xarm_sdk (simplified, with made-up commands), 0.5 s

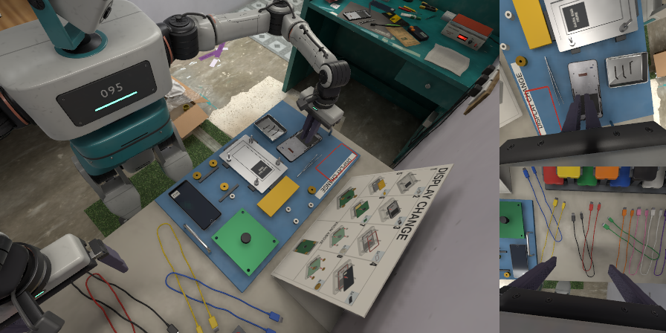R 460 -241 1059, 0 0 -100, 0 -100 0, 128. L 413 457 913, 0 -1 -100, -100 0 0, 10. Base. Camera 661 -81 1598, -35 39 -85, 65 76 8
right.set_servo_cartesian([459.6, -241.0, 1058.6, -180.0, -0.1, 0.0])
right.set_gripper_position(850)
left.set_servo_cartesian([413.1, 456.5, 913.0, -180.0, -0.4, -89.9])
left.set_gripper_position(64)
base.move(0.0, 0.0, 0.0)

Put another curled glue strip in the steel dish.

right.set_servo_cartesian([459.7, -241.1, 1059.0, -179.9, 0.0, 0.0])
left.set_servo_cartesian([436.4, 465.2, 905.0, -179.6, -0.1, -89.9])
left.set_gripper_position(65)
base.move(0.1, 0.0, 0.0)
